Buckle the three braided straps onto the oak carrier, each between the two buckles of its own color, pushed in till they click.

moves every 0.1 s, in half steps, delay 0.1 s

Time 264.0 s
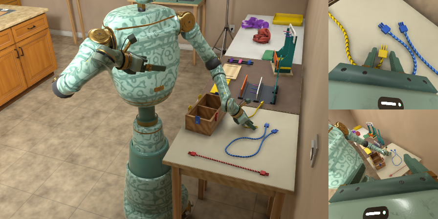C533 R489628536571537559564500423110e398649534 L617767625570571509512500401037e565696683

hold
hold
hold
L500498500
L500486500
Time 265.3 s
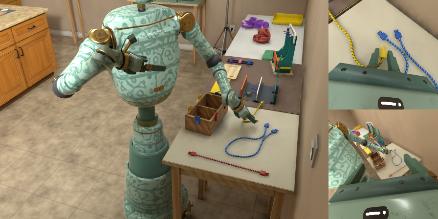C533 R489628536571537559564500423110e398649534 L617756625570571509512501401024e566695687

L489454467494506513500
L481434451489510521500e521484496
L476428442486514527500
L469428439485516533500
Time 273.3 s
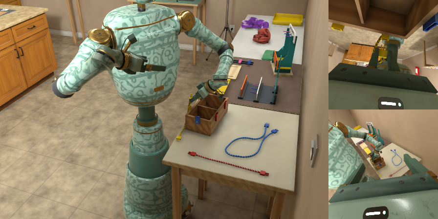C533 R489628536571537559564500423110e398649534 L531729639437571533452499412024e582679690

L497510502
L495520503503502501500
L495520503
L497514502
hold
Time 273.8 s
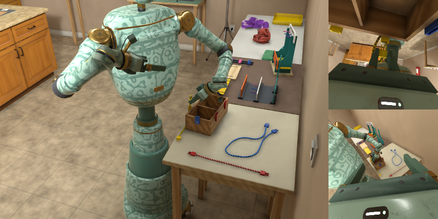C533 R489628536571537559564500423110e398649534 L530732639437570534451500413024e581680689

hold
hold
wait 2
L500502500
L500506500500498500500
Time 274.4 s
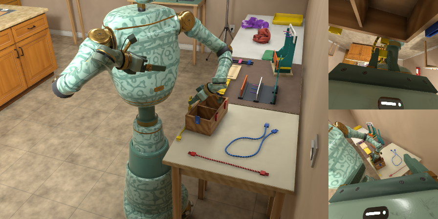C533 R489628536571537559564500423110e398649534 L530733639437570534451500413024e580681689

L500508500
L501508502
L500510500
L498510501
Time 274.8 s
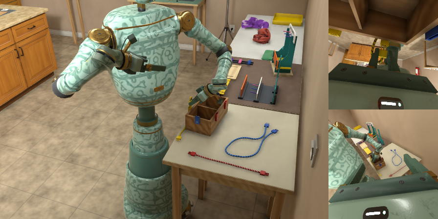C533 R489628536571537559564500423110e398649534 L530735639437570534452500412024e580681690

L500508500
hold
hold
hold
L501508502
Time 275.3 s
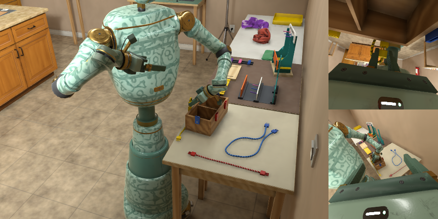C533 R489628536571537559564500423110e398649534 L530736639437570534452499412024e579682689

L501516502
L500518500
L500518500499500498500
L500518500
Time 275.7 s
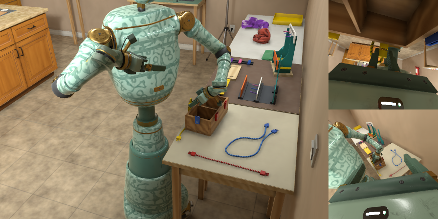C533 R489628537571537559564500423110e398649534 L530737639436569534452499412024e579683689

L500514500
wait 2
L501504502
L501498502
hold
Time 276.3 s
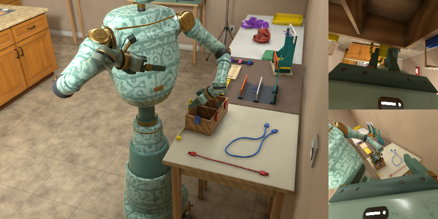C533 R489628536571537559564500423110e398649534 L530738639436569534452499412024e578683689

hold
hold
L500498500500500500518
hold
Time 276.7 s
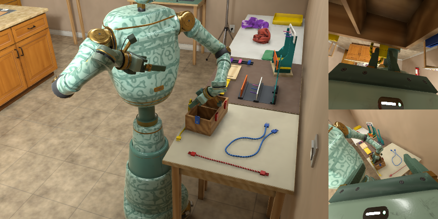C533 R489628536571537559564500423110e398649534 L530738639437570534452499412024e578683689

hold
hold
L508488495500496500500
L524468485501490497500
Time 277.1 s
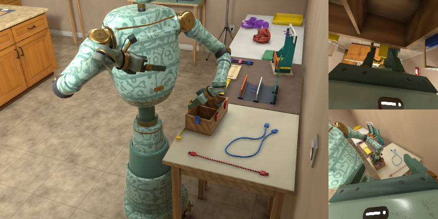C533 R489628536571537559564500423110e398649534 L530738639437570534452499412042e578683689

L531454474502482496500
L530448465503470493500e518474505
L522454463503464493500
L511464465505460492500
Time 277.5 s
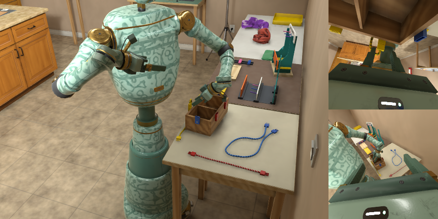C533 R489628536571537559564500423110e398649534 L535730634435572526464502407042e582678690

L501478468505460492500
L494484471505460492500
L490492473504462491500
L487498475504462491500
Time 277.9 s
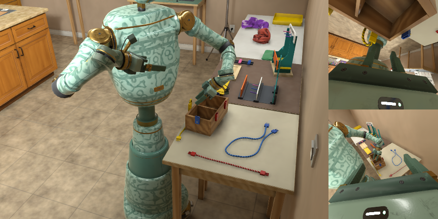C533 R489628536571537559564500423110e398649534 L536725627435575510492507401042e583675692

L484502475502462492500
L482504476502462492500
L480508475505460492500
L478510476505460492500
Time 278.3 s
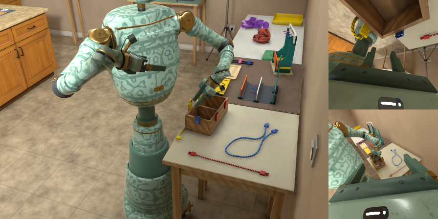C533 R489628536571537559564500423110e398649534 L533725622439579495520509402042e582676695

L477514479504462491500
L476516480502462492500e476528508
L473518479502462492500
L473522479504460491500
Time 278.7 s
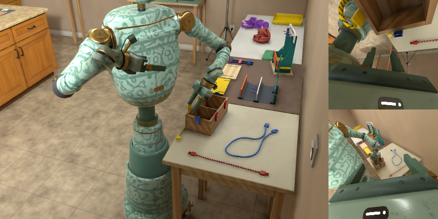C533 R489628536571537559564500423110e398649534 L528728617447583481546510412042e579680696

L473524479504460491500
L473528479504462491500
L472532482504462491500
L472534482504462491500
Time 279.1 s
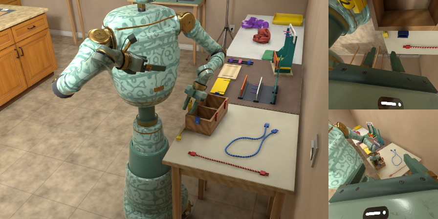C533 R489628536571537559564500423110e398649534 L523733613460587471570508429042e572688696

L472540482504460491500
L472544482504460491500
L472554482505462490500
L473564484505462490500
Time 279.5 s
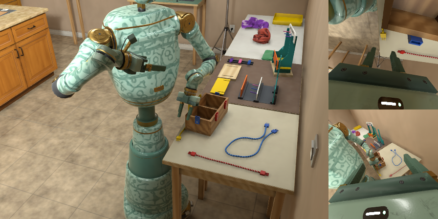C533 R489628536571537559564500423110e398649534 L517741609475590464587505451042e560697694

L477566486505466492500
L486558492501476494500
L493542497500486496500
L497520499
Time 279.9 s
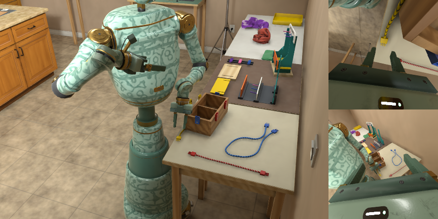C533 R489628536571537559564500423110e398649534 L513754605488592462596501473042e546704693

L500504500
hold
hold
hold
L502516499501500502495
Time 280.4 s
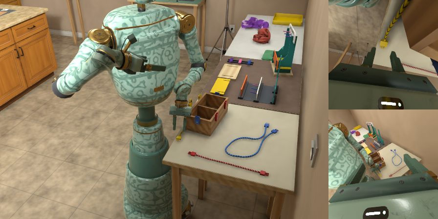C533 R489628536571537559564500423110e398649534 L512756605490592462597500475042e545704693

L501534497
L501542497
L500538496
L500530496
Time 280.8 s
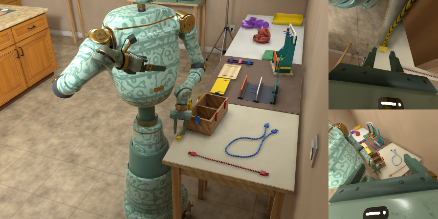C533 R489628536571537559564500423110e398649534 L512763605490592462597501475037e544704692

L499518498
L500508500
hold
hold
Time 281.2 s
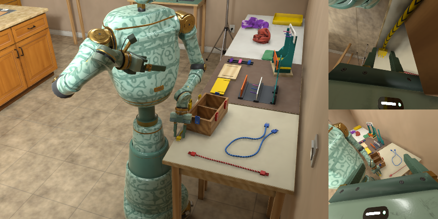C533 R489628536571537559564500423110e398649534 L512767604490592462597501475037e544705691

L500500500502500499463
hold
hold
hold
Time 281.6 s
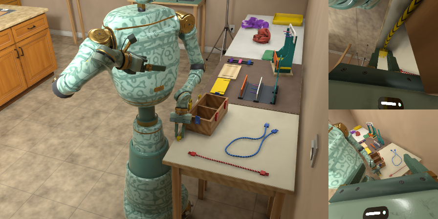C533 R489628536571537559564500423110e398649534 L512767604490592463597501475024e544705691

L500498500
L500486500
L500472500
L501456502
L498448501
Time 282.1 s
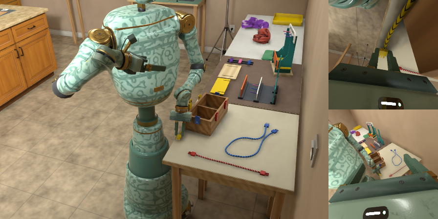C533 R489628536571537559564500423110e398649534 L512763604490592463597500475024e544705691

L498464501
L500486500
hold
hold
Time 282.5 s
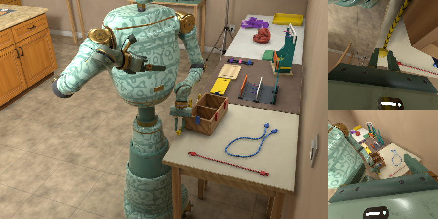C533 R489628536571537559564500423110e398649534 L512757604490592463597500475024e544705692

hold
L498494501507496503500
L498488504517494508500
L495482508526490512500
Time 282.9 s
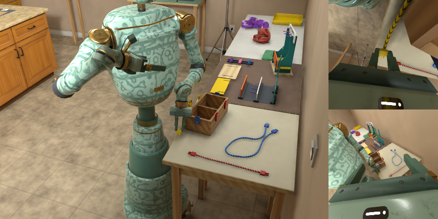C533 R489628536571537559564500423110e398649534 L512756604489593466597503477024e544705691

L493480511533488515500
L492476517537486514500
L493474519537486514500
L492474521537488514500
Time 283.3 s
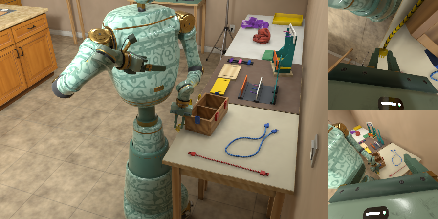C533 R489628536571537559564500423110e398649534 L511752607482597486598516488024e540707685

L492474524537488514500
L492472529539486513500
L493472530538486512500e535490462
L493470530536488513500e575476458
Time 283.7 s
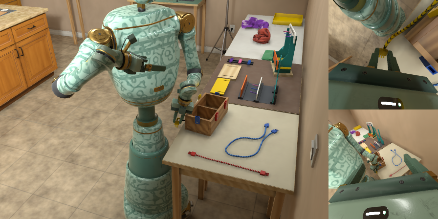C533 R489628536571537559564500423110e398649534 L510746612473596509596527503024e538708677

L496468535539488513500e598464457
L497466540539486513500e586462465
L499464543540486511500e568466474
L502462548540486511500
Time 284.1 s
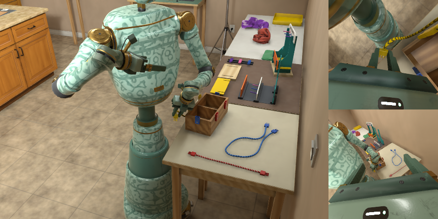C533 R489628536571537559564500423110e398649534 L509740619464588530593532519024e554702669

L505460553540486511500
L512458561539484509500
L519456568539484506500
L534454580538482504500e560456543
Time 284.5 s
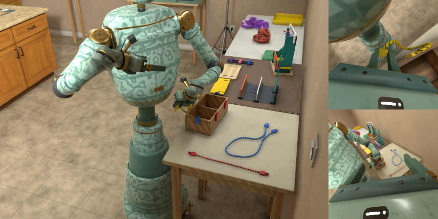C533 R489628536571537559564500423110e398649534 L510732631455575548588530537024e566695668

L548456588536480501500e558450565
L562462591531478500500e556444585
L571472590528476499500e548436595
L576484584524472501500e538432602
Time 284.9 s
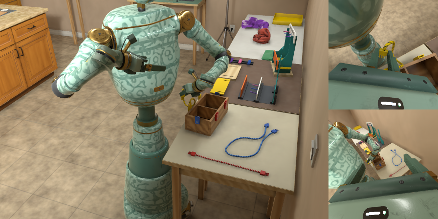C533 R489628536571537559564500423110e398649534 L521723648447563556581520555024e578685681

L579494578524468501500e528428598
L572504566523468502500e518438578
L566510556524468504500e511448559
L554516544523468507500e504466540
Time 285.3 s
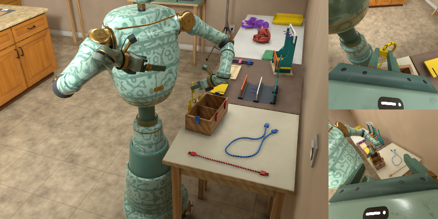C533 R489628537571537559564500423110e398649534 L536722663433553552566511574024e584671700

L543522535522468510500
L525522522519476507500
L512518511512484504500
L502510503506492501500
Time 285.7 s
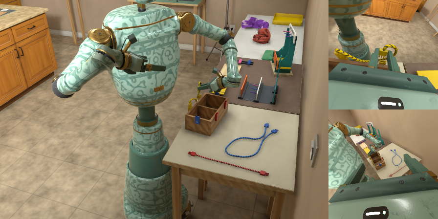C533 R489628536571537559564500423110e398649534 L544727669421541545550502587024e584667706

hold
hold
hold
hold
L503512505503500501500
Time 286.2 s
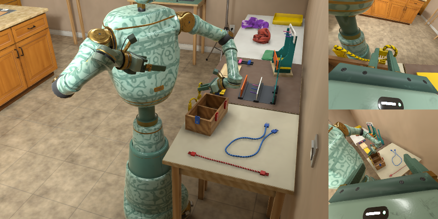C533 R489628536571537559564500423110e398649534 L544727669419541543548501588024e584667706

L505524511504498500500
L504524510
L503516505
hold
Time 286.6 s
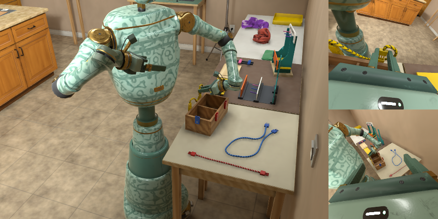C533 R489628536571537559564500423110e398649534 L545731671419540543547499588024e583669706

L500502500
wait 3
L500502500
L500504500
L500508500
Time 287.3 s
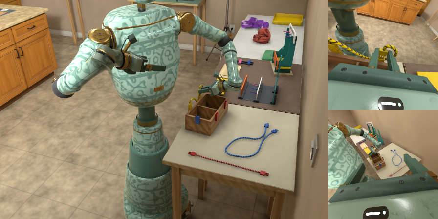C533 R489628536571537559564500423110e398649534 L545732671419540543547499588024e583669706

L500510500
L498510501
L497510502
L497510502
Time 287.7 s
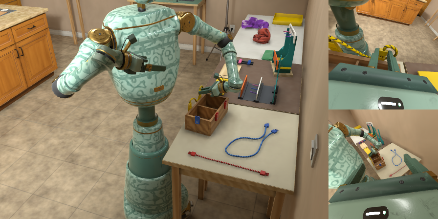C533 R489628536571537559564500423110e398649534 L545734670419540543547499588024e582670705

hold
hold
hold
L497508502
L498514501
